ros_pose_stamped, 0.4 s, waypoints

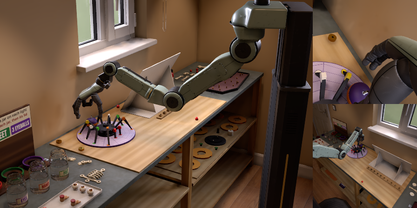R 797 -131 107, -3 2 -100, 100 6 -3, 91, tips 19 3 149, 31 112 150, 8 114 150, -13 49 79. Base. Camera 281 1857 979, 9 -92 -37, -100 -10 1
pose: {position: {x: 0.7974, y: -0.1312, z: 0.1065}, orientation: {x: -0.687, y: -0.727, z: 0.004, w: 0.020}}
gripper: {position: 0.0906}
thumb: {thumb_x: 0.0193, thumb_y: 0.0034, thumb_z: 0.1488}
index: {index_x: 0.0309, index_y: 0.1123, index_z: 0.1502}
middle: {middle_x: 0.0084, middle_y: 0.1138, middle_z: 0.1500}
ring: {ring_x: -0.0133, ring_y: 0.0486, ring_z: 0.0793}
base: {forward: 0.0000, left: 0.0000, turn_left: 0.000}

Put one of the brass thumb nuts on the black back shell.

pose: {position: {x: 0.7927, y: -0.0814, z: 0.1165}, orientation: {x: -0.641, y: -0.767, z: 0.005, w: 0.028}}
gripper: {position: 0.0589}
thumb: {thumb_x: 0.0195, thumb_y: 0.0205, thumb_z: 0.1488}
index: {index_x: 0.0306, index_y: 0.0958, index_z: 0.1501}
middle: {middle_x: 0.0083, middle_y: 0.0959, middle_z: 0.1500}
ring: {ring_x: -0.0133, ring_y: 0.0480, ring_z: 0.0790}
base: {forward: 0.0000, left: 0.0000, turn_left: -0.001}
